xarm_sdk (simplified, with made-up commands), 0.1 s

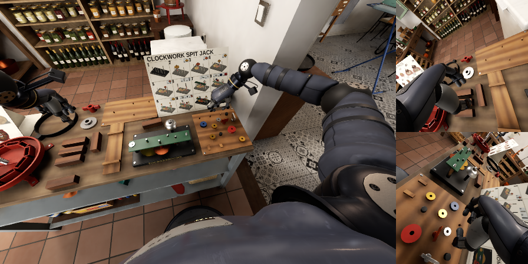R 551 -254 906, 0 0 -100, 5 100 0, 18, tips 17 23 106, 17 70 108, 6 44 74, -10 40 66, -21 39 60. L 554 319 1046, 1 0 -100, -96 -29 -1, 37, tips 15 -21 124, 23 -73 125, 6 -73 125, -10 -41 66, -21 -39 59. Base. Camera 119 -21 1402, 55 -16 -82, -28 -96 0
right.set_servo_cartesian([550.8, -253.6, 905.7, -179.9, 0.0, 177.0])
right.set_gripper_position(164)
right.move_thumb(17.1, 23.4, 106.5)
right.move_index(17.2, 70.2, 107.9)
right.move_middle(6.1, 43.5, 74.2)
right.move_ring(-9.9, 40.4, 66.2)
right.move_little(-21.2, 38.8, 59.8)
left.set_servo_cartesian([553.8, 318.9, 1045.6, -179.7, -0.1, -73.1])
left.set_gripper_position(329)
left.move_thumb(14.8, -20.8, 124.5)
left.move_index(23.4, -73.0, 125.0)
left.move_middle(6.3, -72.9, 125.5)
left.move_ring(-10.3, -40.6, 65.7)
left.move_little(-21.5, -39.0, 59.1)
base.move(0.0, 0.0, 0.0)

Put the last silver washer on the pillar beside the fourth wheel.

right.set_servo_cartesian([553.2, -263.7, 867.5, -179.7, 0.0, 177.0])
right.move_thumb(17.0, 23.3, 106.4)
right.move_index(16.9, 70.7, 107.1)
right.move_middle(6.2, 43.6, 73.4)
right.move_ring(-9.9, 40.5, 66.2)
right.move_little(-20.9, 38.7, 59.8)
left.set_servo_cartesian([554.3, 319.4, 1045.1, -179.7, -0.1, -73.1])
left.set_gripper_position(330)
left.move_thumb(14.9, -20.6, 124.5)
left.move_index(23.4, -73.1, 125.0)
left.move_middle(6.3, -72.9, 125.4)
left.move_ring(-10.3, -40.4, 65.2)
left.move_little(-21.1, -39.1, 59.1)
